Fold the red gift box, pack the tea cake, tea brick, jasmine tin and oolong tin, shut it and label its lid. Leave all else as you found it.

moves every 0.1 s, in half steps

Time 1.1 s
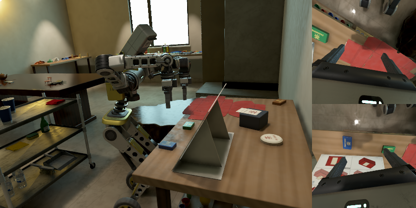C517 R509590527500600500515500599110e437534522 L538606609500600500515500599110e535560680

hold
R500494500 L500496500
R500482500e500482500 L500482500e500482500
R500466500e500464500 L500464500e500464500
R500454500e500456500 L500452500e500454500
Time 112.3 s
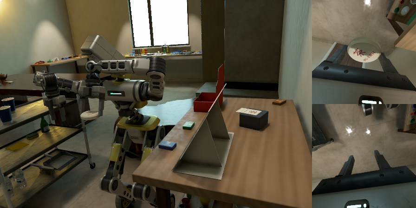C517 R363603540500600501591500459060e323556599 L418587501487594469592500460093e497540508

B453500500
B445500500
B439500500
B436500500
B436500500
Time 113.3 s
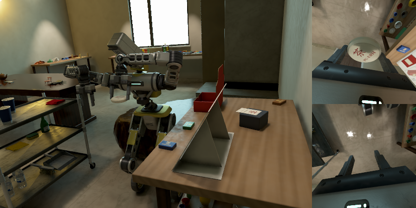C517 R387603594500600500591500459060e348556655 L442586556486594469592500460093e522541564

B477500500
B489500500
hold
B500500500
B498500500
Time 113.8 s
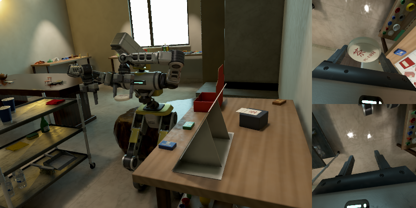C517 R390603601500600500591500459060e350556661 L446587563486594469592500460093e524541570

B496500500
B496500500
B495500500
B494500500
B493500500
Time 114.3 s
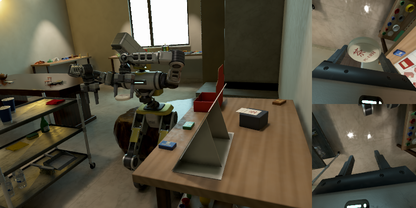C517 R391603604500600500591500459060e351556663 L447587566486594469592500460093e525541572

B493500500
B493500500
B492500500
B491500500
B490500500
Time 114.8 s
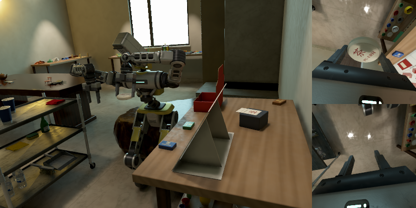C517 R393603608500600500591500459060e353556667 L448587570486594469592500460093e527541576

B490500500
B490500500
B490500500
B490500500
B489500500
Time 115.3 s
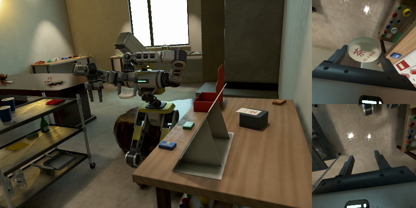C517 R395603613500600500591500459060e355556672 L451586575486594469592500460093e529541581

B489500500
B489500500
B490500500
B490500500
B490500500
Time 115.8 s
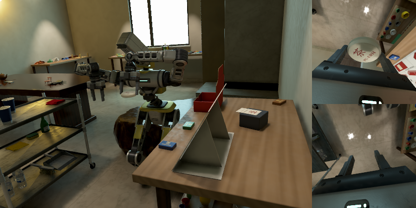C517 R397603618500600500591500459060e358556677 L453586579486594469592500460093e532541587

B490500500
B491500500
B492500500
B492500500
B492500500
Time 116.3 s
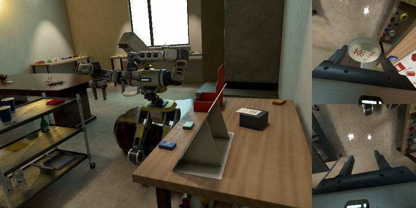C517 R399603623500600500591500459060e359556682 L455587584486594469592500460093e534541591

B493500500
B494500500
B495500500
B496500500
B497500500
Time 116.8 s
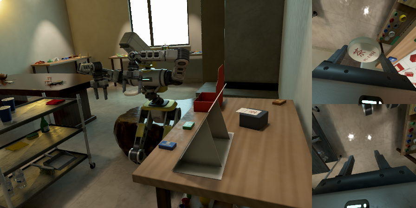C517 R401603626500600500591500459060e361556685 L456586587486594469592500460093e535541594

B498500500
hold
hold
hold
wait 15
B500500503
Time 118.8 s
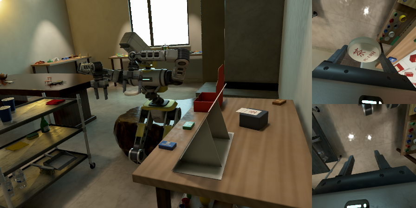C517 R401603626500600500591500459060e361556685 L456587588486594469592500460093e535541595

B500500510
B500500522
B500500534
L503500499 B500500544
R503500499 B500500553
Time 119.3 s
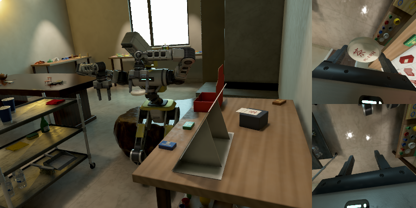C517 R407603618500600500595500469060e362556673 L466587585489594468595500469093e544541600

B500500561
B500500568
B500500573
L502498501 B500500576
R501500498 B500500578
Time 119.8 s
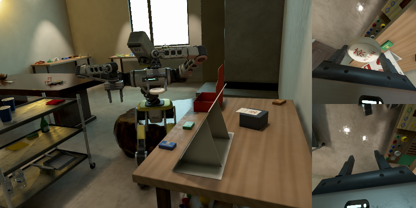C517 R432603599500600501600500497060e371556642 L498586585499594466600500498093e566541618

B500500577
R500500500 B500500575
B500500571
B500500565
B500500558
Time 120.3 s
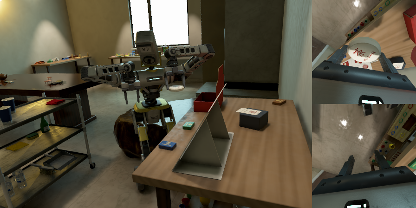C517 R458603588500600501597500524060e389556612 L526586592508594467597500524093e582541644

L498500499 B500500549
B500500539
R497500501 B500500529
B500500518
L498500499
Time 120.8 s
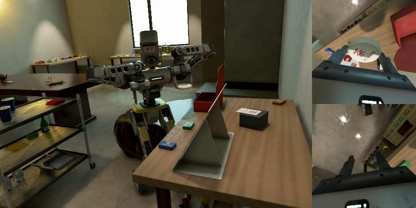C517 R470603585500600500594500535060e400556600 L536587597512594468594500535093e588541657

R498500499
hold
hold
hold
R526506489496508500500 L518508514500496500500
R556514479492518503500 L540516529500494500500
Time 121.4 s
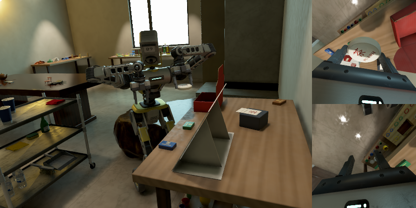C517 R471603584500600499594500533060e402556599 L537587598512594468593500536093e589541658

R581520470490526504500 L561522542500490500500
R595524463486532503500 L571524548500488500500
R602524461484534502500 L576524552500488500500
R604524460484534502500e614486484 L577526555502486501500e549528571
R604526460483532500500e616492491 L577524555503486499500e544530574
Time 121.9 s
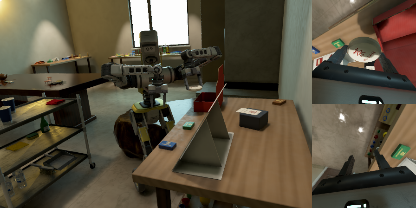C517 R494609576495599489600506508060e429551591 L554593610515594469589501545093e603548674

R603526459483532500500e616502497 L575522554501488498500e541538575
R603526459483534500500e617510504 L575526554500488500500e537544580
R603524459481534499500 L574532551500488500500
R603524459480532496500 L569540549500488500500
R601524459480530496500 L558550543501488498500
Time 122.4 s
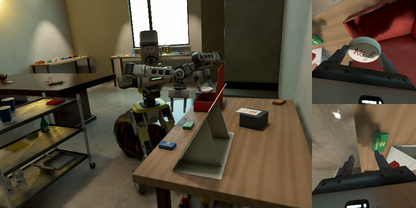C517 R525616564488596475596504473060e461555593 L577602625519594472583501556093e613561695

R580520468484524496500 L535550525
R554514479490518498500 L513542510
R525506486494510498500 L501522503
hold
L498500499
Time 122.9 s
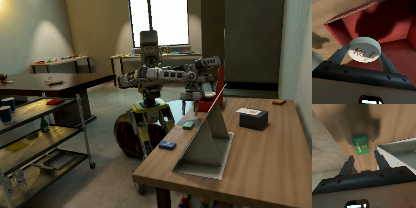C517 R538619559486594469591500459060e477562599 L582611629520594472581500559093e614568701

hold
hold
hold
L498520499
L498542499500498500500
L500564500
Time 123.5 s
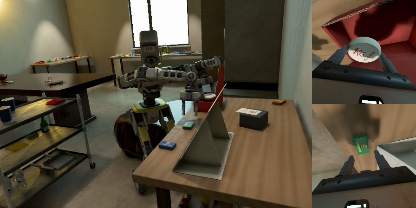C517 R537619558486594469591500459060e477562599 L581615629520594473581500559093e615569700

L500574500
L499570502
L499558502e503512499
L500536500e501504498
L500518500e502504501
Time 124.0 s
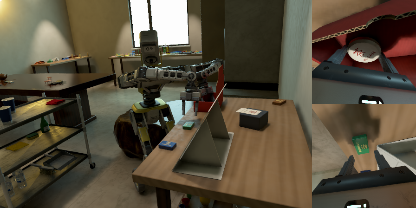C517 R537619558486594469591500459060e477562599 L581633629521594473581500559093e615573700

L500506500e499502497
L500502500e499498497
hold
hold
R502500501500500500516 L500500500500500500510
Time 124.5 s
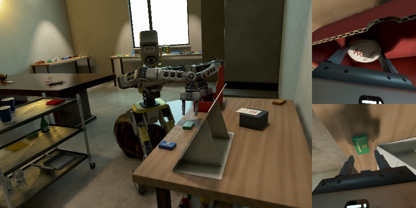C517 R537619558486594469591500459060e477562599 L581634629521594473580500559093e615573699

L500500500500500500509
hold
hold
L499484504
L495454507
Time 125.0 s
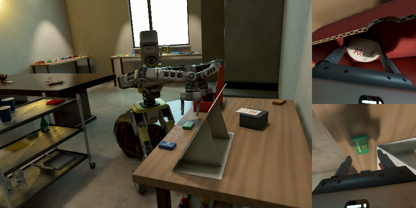C517 R538619559486594469591500459076e477562599 L581633629520594473580500559102e615573700

L494424510
L490400513497500501500
L491388518496500500500
L492384520492502499500
L494384521487502499500e494476526
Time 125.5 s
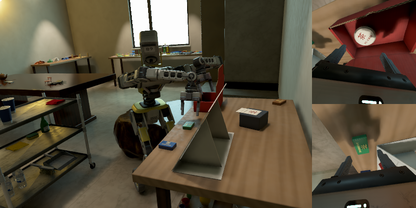C517 R538619559486594469591500459076e477562599 L579605633520593469581502559102e614568704

L497386525485502500500e492478529
L497386525482502501500
L497386525482502501500
L499384523483502500500
L502384522483502500500
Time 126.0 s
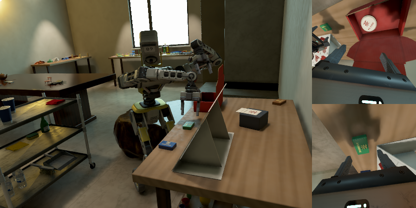C517 R538619559486594469591500459076e477562599 L578574640519586453582512556102e612562709

L520398508487496501500
L552418482493486501500e491470490
L579440459499480502500e492472482
L595464448505476504500e494476472
L602480440507472505500
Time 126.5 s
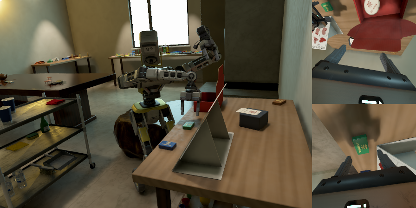C517 R538619559486594469591500459076e477562599 L590554636522584451576517563102e610555705

L605484439507470503500
L605484439507472503500
L605484439507472503500
L607490444506478502500
L609502454503486499500e488484461
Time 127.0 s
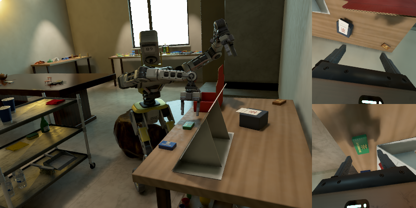C517 R538619558486594469591500459076e477562599 L621548619529589464555515582102e607548691

L613518470497498497500e499500482
L613534487489512496500
L612548500487522495500
R500500500 L610552506485528494500
L605554508486526492500
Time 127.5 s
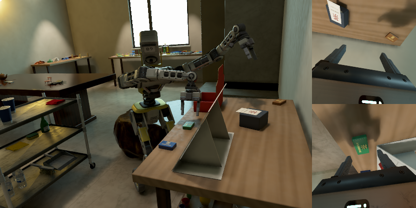C517 R538619559486594469591500459076e477562599 L651557615525585454566520573102e610554691

L599562512487522490500
L590572517490516487500
L579584523493508484500
L569592526495504481500
L564594528495500481500e510548549
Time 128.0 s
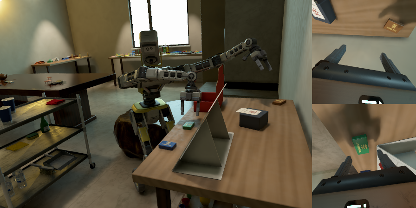C517 R538619559486594469591500459076e477562599 L674578620529577443577517562102e614567699

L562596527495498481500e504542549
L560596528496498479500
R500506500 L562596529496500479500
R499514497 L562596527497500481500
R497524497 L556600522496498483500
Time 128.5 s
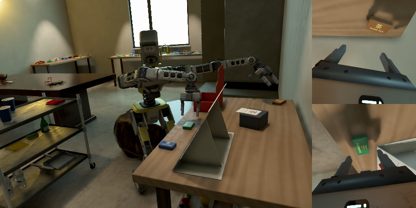C517 R538621558486594469591500459076e477563598 L691604628543568441579505562102e615578708

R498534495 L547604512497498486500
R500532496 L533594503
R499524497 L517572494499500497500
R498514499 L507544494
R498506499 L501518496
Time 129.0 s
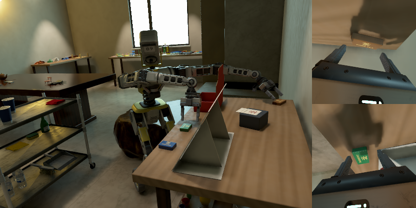C517 R537628558486594469591500459076e477566597 L699626629547564440578500562102e615583705

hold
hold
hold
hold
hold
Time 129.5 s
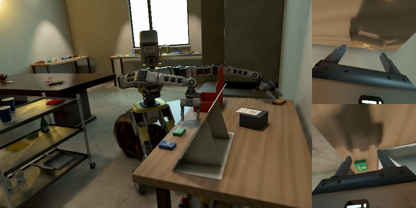C517 R537628558486594469591500459076e477566597 L699627628547564440578500562102e616583705

hold
hold
R488498487e494492498 L505502498500494500508
R473494470500502500500 L510508497501490498500
R460490456500504500500 L509514495
R454490447500504500500 L506520496500498500500
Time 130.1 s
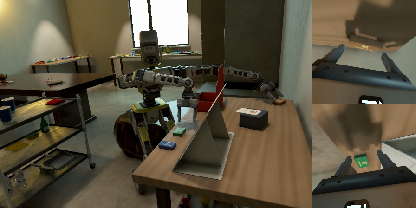C517 R530626550486594469591500458076e473565596 L700629628550564442575500566110e616583703

R452498444500504500500 L504522495
R453508446500504500500 L504520495
R462510456500504500500 L504516495
R473508470 L501512496
R486504486
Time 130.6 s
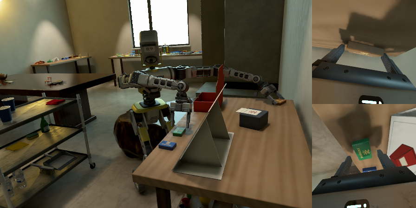C517 R521628539485594470589500455076e467568592 L701633627551564442575500566110e616585700

L500502500
hold
hold
R502506501500498500500 L500500500500500500475
R502514501500496500500
R500524500500496500500
